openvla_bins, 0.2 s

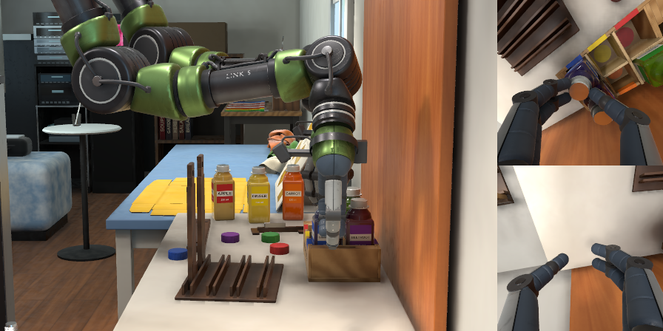R 119 94 1121, 1 98 22, 9 -22 97, 32, tips 0 -25 145, 12 24 147, -12 24 146. L 146 57 1451, -6 99 8, 71 -2 70, 24, tips 0 21 145, 12 -21 148, -12 -19 147. Base. Camera 425, 0 -99 -15

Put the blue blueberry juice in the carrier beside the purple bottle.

128 128 128 128 128 128 64 128 128 128 128 128 128 128 128 128 126 108 136 140 116 125 61 128 131 128 128 125 128 128 125 128 128 128 128
